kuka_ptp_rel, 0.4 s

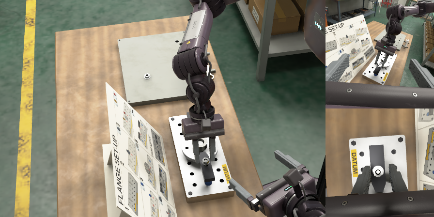R joints 59 27 -74 89 -68 -20 -118, 483 6 80, 9 35 -93, 98 -21 1, 33. L joints 44 75 -37 90 -66 58 -140, 492 272 340, 11 -95 -28, -98 -15 13, 110. Torso joints 844. Base. Camera 900 826 1208, -24 -66 -71, -93 38 -4

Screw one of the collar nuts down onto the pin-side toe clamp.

R: PTP_REL {A1 21.13, A2 -14.00, A3 -26.48, A4 -9.84, A5 -1.33, A6 16.50, A7 -20.65}
L: PTP_REL {A1 -0.23, A2 0.16, A3 0.38, A4 0.42, A5 0.24, A6 -0.07, A7 0.45}
SET_torso({t1 -1.0})
